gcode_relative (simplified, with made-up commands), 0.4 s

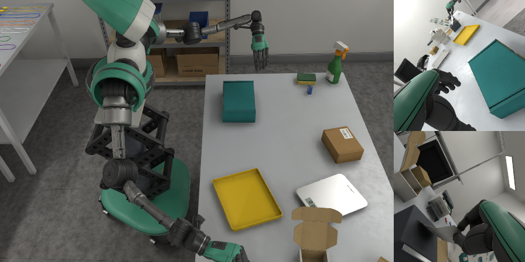R 492 -775 908, 47 -49 -74, 85 3 52, 0, tips 14 44 123, 17 52 124, 7 45 63, -10 43 56, -22 42 51. L 598 277 925, 9 -17 -98, -1 99 -17, 84, tips 15 3 125, 21 -96 126, 4 -96 125, -13 -96 122, -27 -96 107. Base. Camera 440 -1217 1917, -8 71 -70, 100 5 -6

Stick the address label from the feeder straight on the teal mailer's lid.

T1 G91 G1 X15.2 Y0.2 Z47.2
T2 G91 G1 X0.0 Y0.0 Z0.0 A0.0 B0.0 C0.0 S83.7
